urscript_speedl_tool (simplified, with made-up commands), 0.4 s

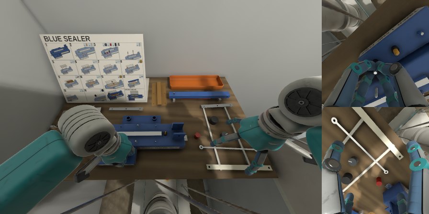R 233 330 95, 1 100 0, -100 1 0, 126, tips 0 -73 123, 72 0 123, 0 72 123, -72 0 123. L -122 394 78, 4 100 0, -99 4 -10, 2, tips 0 8 123, 8 0 123, 0 -8 124, -8 0 123. Base. Head 0 55. Camera 452, 0 82 57, 100 0 0

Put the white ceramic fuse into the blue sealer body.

right: speedl(in_tool([0.000, 0.000, 0.000, 0.00, 0.00, 0.00]), a=5)
right: rq_move(0)
right: set_thumb([0.000, 0.000, 0.000])
right: set_index([0.000, 0.000, 0.000])
right: set_middle([0.000, 0.000, 0.000])
right: set_ring([0.000, 0.000, 0.000])
left: speedl(in_tool([0.000, 0.000, 0.000, 0.00, 0.00, 0.00]), a=5)
left: rq_move(229)
left: set_thumb([0.000, 0.018, 0.002])
left: set_index([0.019, 0.000, 0.003])
left: set_middle([0.000, -0.021, 0.002])
left: set_ring([-0.019, 0.000, 0.003])
set_base([0.000, 0.000, 0.000])
set_head([0.00, 0.00])
